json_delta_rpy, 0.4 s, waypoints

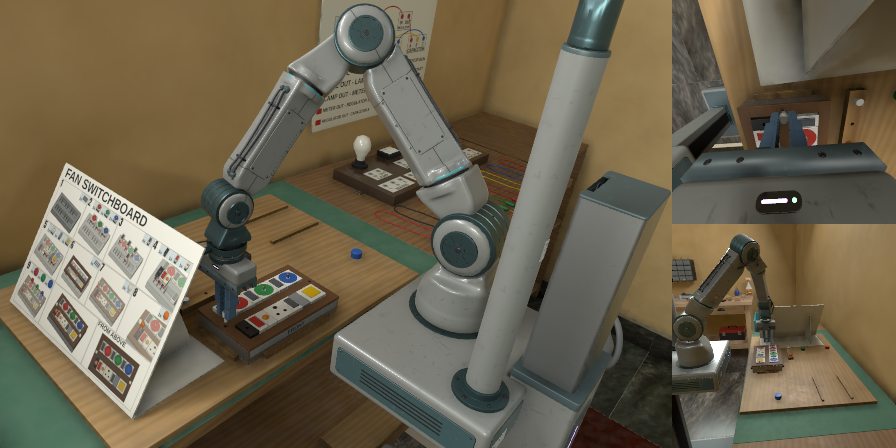R 376 280 914, 0 0 -100, 100 -1 0, 12. Base. Camera -274 821 1578, 53 -69 -48, -75 -65 10

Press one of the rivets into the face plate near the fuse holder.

{"arm": {"position": {"x": -0.4, "y": 0.9, "z": -6.2}, "rotation": {"roll": 0.0, "pitch": 0.0, "yaw": -0.1}, "grip": 0.00}, "base": {"forward": 0.2, "left": 0.0, "turn_left": 0.0}}
